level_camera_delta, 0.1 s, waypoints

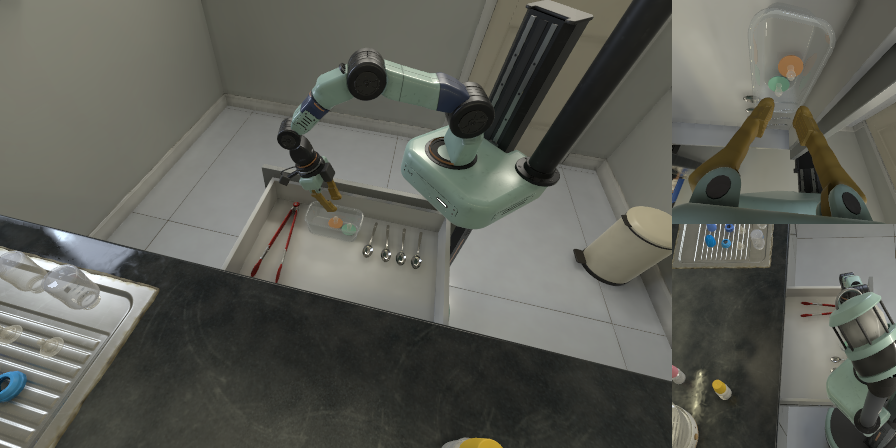R 15 610 579, 44 90 -3, 30 -11 95, 26. Camera 730, 3 77 63, 100 -4 0

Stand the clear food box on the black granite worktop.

R493519463503491502500
